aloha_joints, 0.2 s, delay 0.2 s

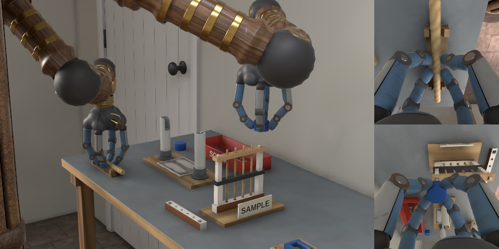R joints 63 64 -92 113 65 -98 -74, 600 -294 228, 0 0 -100, -54 84 0, 32, tips 0 -25 178, 25 0 178, 0 27 178, -26 0 178. L joints -79 50 119 116 -42 -87 -16, 473 215 30, 0 0 -100, -84 -55 0, 25, tips 0 22 179, 23 -1 179, 1 -22 179, -23 1 179. Torso joints 514. Base. Camera -627 -1276 676, 67 69 -28, 72 -70 0
[-1.374, 0.873, 2.081, 2.018, -0.729, -1.510, -0.280, 0.13, 0.000, 0.022, 0.179, 0.023, -0.001, 0.179, 0.001, -0.022, 0.179, -0.023, 0.001, 0.179, 1.096, 1.116, -1.613, 1.980, 1.131, -1.712, -1.285, 0.16, 0.000, -0.025, 0.178, 0.025, 0.000, 0.178, 0.000, 0.027, 0.178, -0.026, 0.000, 0.178, 0.514, 0.000, 0.000, 0.000]

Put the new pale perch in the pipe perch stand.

[-1.371, 0.898, 2.033, 2.073, -0.770, -1.563, -0.288, 0.05, 0.000, 0.018, 0.177, 0.018, 0.001, 0.176, 0.000, -0.017, 0.177, -0.018, -0.001, 0.176, 1.096, 1.116, -1.613, 1.980, 1.131, -1.712, -1.285, 0.09, -0.002, 0.002, 0.163, -0.013, -0.001, 0.151, -0.001, -0.010, 0.155, 0.014, -0.001, 0.151, 0.514, 0.000, 0.000, 0.000]
